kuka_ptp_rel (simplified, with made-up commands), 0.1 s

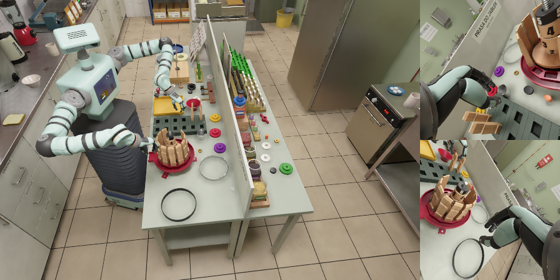R joints 61 88 -48 98 130 -71 -3, 490 -340 342, 1 0 -100, 71 71 1, 19, tips 12 24 104, 17 55 105, 3 55 105. L joints 91 55 -89 119 72 -77 109, 475 87 242, 3 -1 -100, -99 17 -3, 22, tips 12 -22 105, 18 -57 105, 4 -56 105. Torso joints 322. Base. Camera 937 -976 1221, -16 65 -74, 97 24 0

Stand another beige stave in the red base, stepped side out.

L: PTP_REL {A1 -0.47, A2 1.56, A3 -0.36, A4 -0.26, A5 0.72, A6 -1.26, A7 2.45}
